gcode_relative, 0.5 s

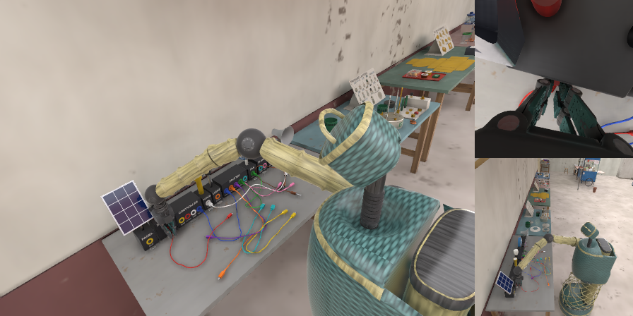R 821 269 53, -1 -2 -100, 0 -100 2, 12. Base. Camera -153 532 976, 68 -51 -52, -66 -74 -14

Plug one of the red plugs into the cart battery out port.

G91 G1 X3.3 Y0.5 Z0.3 A-0.1 B0.3 C-0.1 S0.0
